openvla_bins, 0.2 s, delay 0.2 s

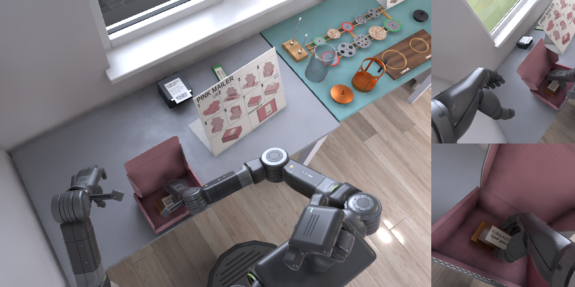R -169 215 1436, -16 50 85, -54 -76 35, 49, tips 15 13 124, 21 77 125, 4 77 125, -12 77 122, -27 72 109. L -329 136 1073, 3 44 90, 16 88 -44, 69, tips 15 -5 125, 21 -89 126, 4 -89 125, -13 -89 121, -27 -90 109. Base. Camera 1428, 5 -44 -89

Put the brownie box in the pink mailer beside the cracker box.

128 128 128 128 128 128 146 128 126 128 128 129 128 128 130 128 128 130 128 128 130 128 128 128 128 128 128 128 185 128 128 128 128 128 128 128 128 128 128 128 128 128 128 128 128 128 128
